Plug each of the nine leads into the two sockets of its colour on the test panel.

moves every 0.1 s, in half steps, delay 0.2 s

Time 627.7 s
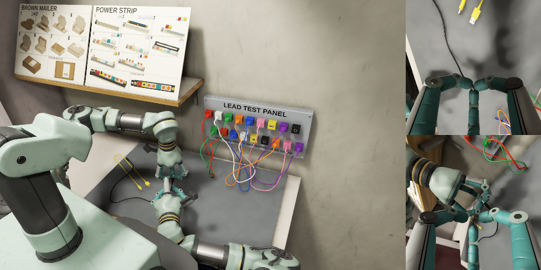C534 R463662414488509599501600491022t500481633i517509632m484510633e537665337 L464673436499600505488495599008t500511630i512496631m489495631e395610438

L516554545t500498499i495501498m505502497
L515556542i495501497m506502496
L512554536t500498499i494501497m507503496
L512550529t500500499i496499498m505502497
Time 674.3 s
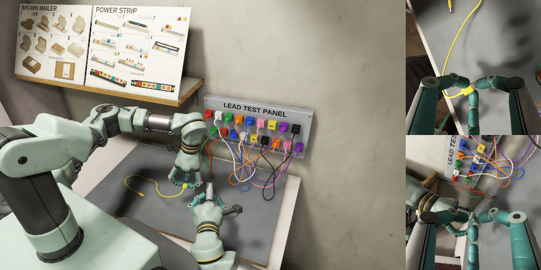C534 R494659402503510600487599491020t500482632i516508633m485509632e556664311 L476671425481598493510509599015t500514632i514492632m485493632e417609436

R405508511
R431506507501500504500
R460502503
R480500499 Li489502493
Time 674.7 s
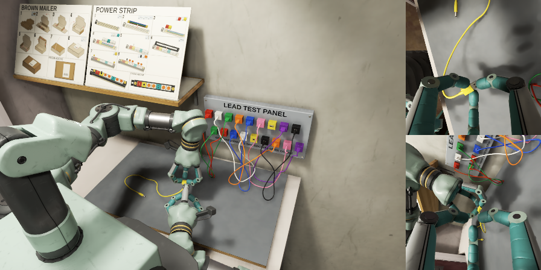C534 R477661404502509600483598492020t500482632i516508633m485509632e540675322 L475671428479597492502509600015t500514632i514492632m485493632e417608436

hold
hold
hold
R502500509495498505500 Lt500499499
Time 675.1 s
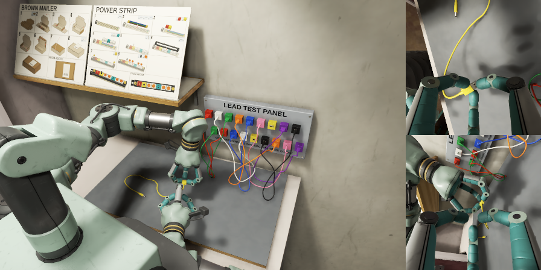C534 R473662405502509600482598492020t500482632i516508633m485509632e534678324 L475671428479597492502509600015t500514632i514492632m485493632e417608436

R503504521491498512500
R506508538482500523500
R503512548479500528500 Lt500499500
R504514552480500524500
R505516550486498517500 Lm511501494
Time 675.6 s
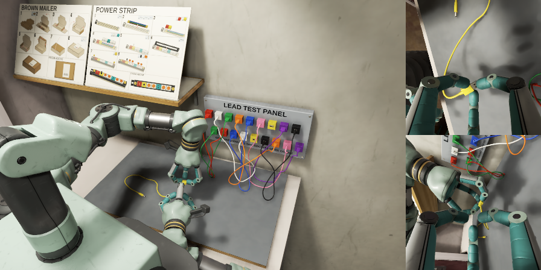C534 R473663408501513599477597488020t500482632i516508633m485509632e535677325 L475671428479597492502509600015t500515632i514492632m485493632e417608436

R506518546491498510500
R507518541
R506514534
R504512528
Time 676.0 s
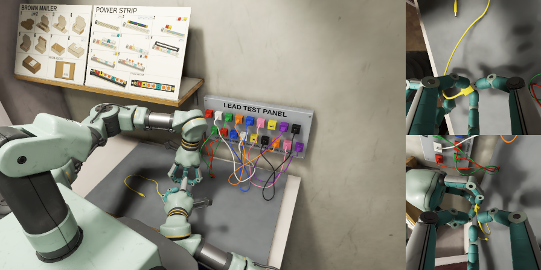C534 R474666416499522597467592479020t500482632i516508633m485509632e534675329 L475671428479597492502509600015t500514632i514492632m485493632e417608436

R501510521
R501506515
R500502508
hold
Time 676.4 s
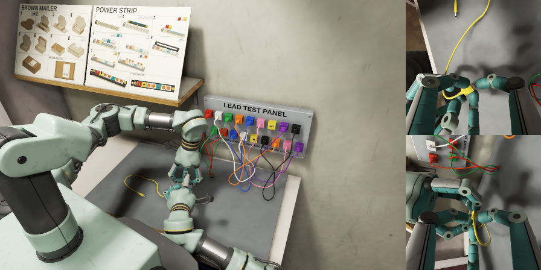C534 R475669421498523597466591478020t500482632i516508633m485509632e535673331 L475671428479597492502509600015t500514632i514492632m485493632e417608436

hold
Rt500504500i496498500m503498500
Rt500505500i495498500m504498500
Ri495498500
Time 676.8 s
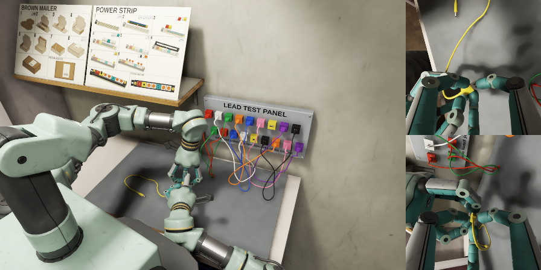C534 R475669423498523597466591478020t500482632i516508633m485509632e535673331 L475671428479597492502509600015t500514632i514492632m485493632e417608436

Rt500504500i495498499m504498500
Rt500504500i500500499m504498500
Rt500504500m500500501
Rt500501499i497498498m502498498
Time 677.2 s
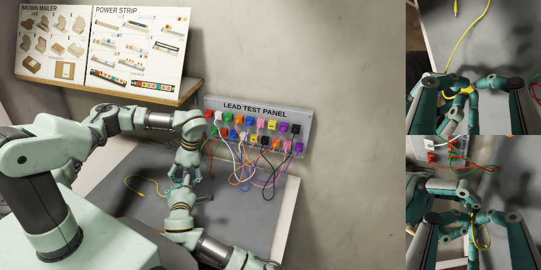C534 R475669423498523597466591478010t500488632i511507633m489507632e535673331 L475671428479597492502509600015t500515632i514493632m486492632e417608436

R500498498t500503498i493496497m506496496
Rt500505496i490494494m509495493
hold
hold
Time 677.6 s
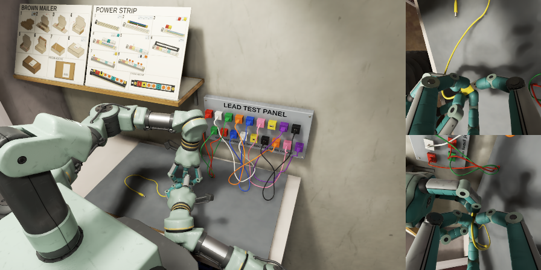C534 R475669423498523597466591478009t500489632i512507633m489507633e535673331 L475671428479597492502509600015t500514632i514493632m486492632e417608436

Ri490495494
Lt500500501
Rm510495493
Ri489495493
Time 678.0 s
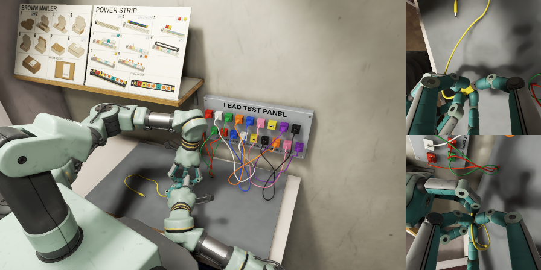C534 R475669423498523597466591478008t500490632i511506633m489506633e535673331 L475671428479597492502509600015t500514632i514493632m485492632e417608436

hold
Rt500506496i489494493
hold
Ri488494492m511494492
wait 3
Rm512494492 Li489501493
Rt500507495
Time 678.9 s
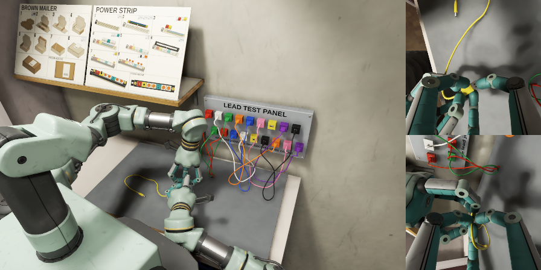C534 R475669423498523597466591478008t500490632i511506633m489506633e535673331 L475671428479597492502509600015t500514632i514493632m485492632e417608436

Ri487493491m512494491
Li493501496m507501496
Li499500499m501500499
Lt500501500i501499500m499499500
Lt500503500i502499500m498499500
Lt500505500i503498500m496498500
Li504498500m496498500
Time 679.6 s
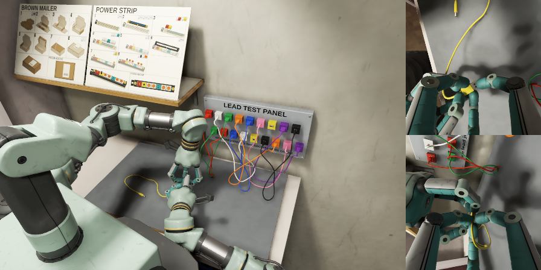C534 R475669423498523597466591478008t500490632i512505633m489507633e535673331 L475671428479597492502509600017t500515632i515492632m485492632e417608436

Lt500503500m498499500
Lt500502500i501499500m499499500
L500494500500498498500i500499500
L499490504503498495500t500501501
L496484509505500489500t500501501
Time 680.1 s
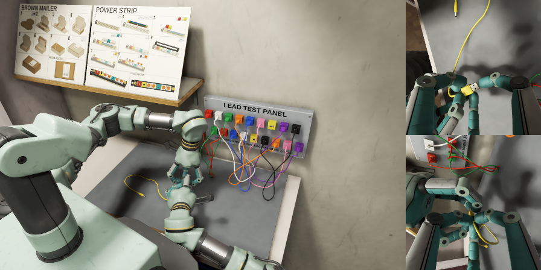C534 R475669423498523597466591478006t500490631i511504633m490507633e535673331 L475671428479597492502509600026t500520632i519490633m481490632e417608436

L488476518508500481500
L470472524510500476500
L440472527511500472500
R503496497500502498500 L411474531510500474500m501499500
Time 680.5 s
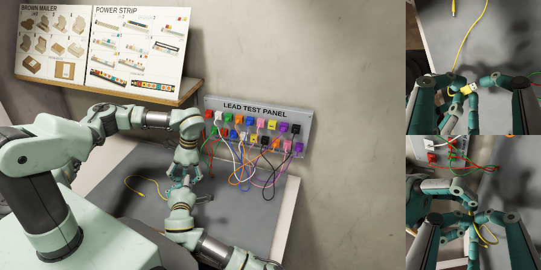C534 R475669423498523597466591478006t500490631i511504633m490507633e535673331 L475669429484598494502507600027t500521633i519489633m481490632e414608436

R513490497500504498500t500505497i491496494m508495494 L386476533507500479500
R531482497503506497500 L381478534
R558468497507510496500 L395480527
R587456497510514492500 L424484519500500498500
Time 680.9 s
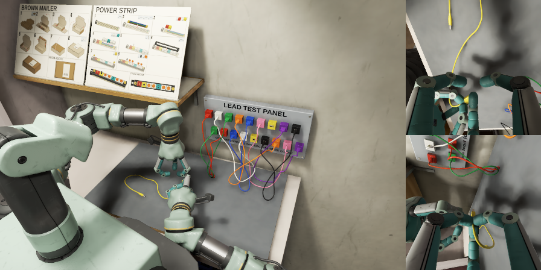C534 R475669423499523597466592478001t500492630i508504631m493505631e535673331 L463666434498600499503501600027t500521633i519489633m481489632e394608438

R610446495513520489500 L457490509
R622438495515522487500e562462471
R628434495516524485500e563458469
R630432495516524485500e563454469 L498496500
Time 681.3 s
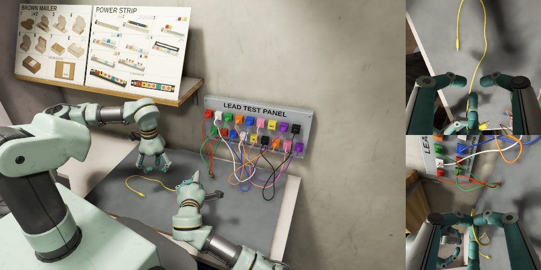C534 R487664423506519598468594484001t500492631i508504632m493505631e540670328 L449663438501600500502500600027t500521633i519489633m481489632e379607436

R630432495516524485500
R630434495514526485500
R632432496514526483500t500506497i490495493m509494494
R630434499512526482500
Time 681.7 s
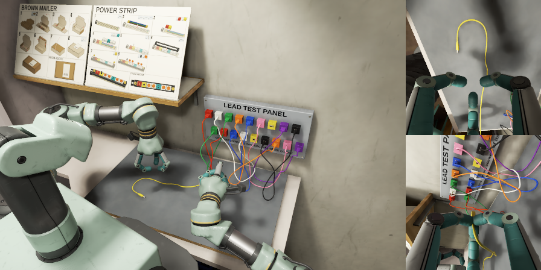C534 R505655423518510598474596495001t500492631i508504632m493505631e550663323 L449663439501600500503500600027t500521633i519489633m481489632e378607436

R626438506512524484500
R614448520509520486500
R599458541507516489500t500507496i489495492m510494492
R582468562504510493500
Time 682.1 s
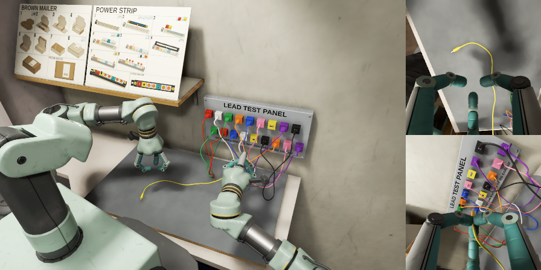C534 R529643423534500594484599506001t500492631i508503632m493505632e558657319 L448663439501600500502500600027t500521633i519489633m481489632e378607436

R566478579503506497500
R552486584e495460548
R539492579
R531494563
